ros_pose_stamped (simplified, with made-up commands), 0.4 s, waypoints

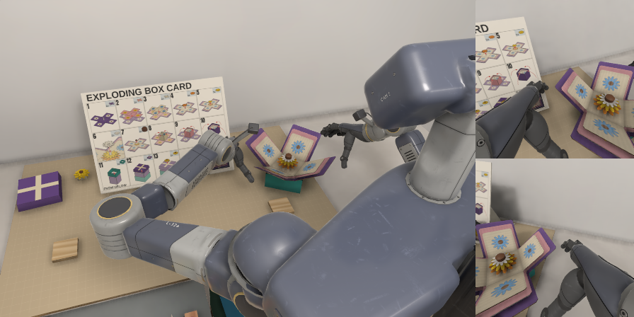R 493 -299 102, 16 47 -87, 95 -31 0, 96, tips 15 -36 107, 21 130 107, 4 129 109, -13 129 105, -31 123 86. L 566 -31 101, -11 -49 -87, -98 22 0, 96, tips 15 36 107, 21 -129 107, 4 -130 108, -12 -131 105, -30 -124 85. Camera -149 405 816, 67 -38 -64, -48 -87 2
right_pose: {position: {x: 0.4927, y: -0.2991, z: 0.1016}, orientation: {x: -0.783, y: -0.566, z: -0.209, w: 0.151}}
right_gripper: {position: 0.0960}
right_thumb: {thumb_x: 0.0149, thumb_y: -0.0363, thumb_z: 0.1069}
right_index: {index_x: 0.0207, index_y: 0.1296, index_z: 0.1070}
right_middle: {middle_x: 0.0040, middle_y: 0.1294, middle_z: 0.1090}
right_ring: {ring_x: -0.0127, ring_y: 0.1295, ring_z: 0.1049}
right_little: {little_x: -0.0311, little_y: 0.1230, little_z: 0.0858}
left_pose: {position: {x: 0.5663, y: -0.0310, z: 0.1013}, orientation: {x: 0.603, y: -0.754, z: 0.163, w: 0.201}}
left_gripper: {position: 0.0960}
left_thumb: {thumb_x: 0.0149, thumb_y: 0.0362, thumb_z: 0.1065}
left_index: {index_x: 0.0208, index_y: -0.1295, index_z: 0.1069}
left_middle: {middle_x: 0.0041, middle_y: -0.1301, middle_z: 0.1082}
left_ring: {ring_x: -0.0123, ring_y: -0.1308, ring_z: 0.1046}
left_little: {little_x: -0.0303, little_y: -0.1240, little_z: 0.0847}

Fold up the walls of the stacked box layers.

right_pose: {position: {x: 0.4953, y: -0.2828, z: 0.1007}, orientation: {x: -0.788, y: -0.559, z: -0.210, w: 0.149}}
right_thumb: {thumb_x: 0.0155, thumb_y: -0.0369, thumb_z: 0.1056}
right_index: {index_x: 0.0206, index_y: 0.1297, index_z: 0.1069}
right_middle: {middle_x: 0.0038, middle_y: 0.1306, middle_z: 0.1082}
right_ring: {ring_x: -0.0126, ring_y: 0.1304, ring_z: 0.1040}
right_little: {little_x: -0.0302, little_y: 0.1248, little_z: 0.0834}
left_pose: {position: {x: 0.5618, y: -0.0506, z: 0.1006}, orientation: {x: 0.595, y: -0.761, z: 0.168, w: 0.198}}
left_thumb: {thumb_x: 0.0148, thumb_y: 0.0364, thumb_z: 0.1064}
left_index: {index_x: 0.0212, index_y: -0.1290, index_z: 0.1076}
left_middle: {middle_x: 0.0043, middle_y: -0.1306, middle_z: 0.1077}
left_ring: {ring_x: -0.0124, ring_y: -0.1301, ring_z: 0.1044}
left_little: {little_x: -0.0304, little_y: -0.1256, little_z: 0.0837}
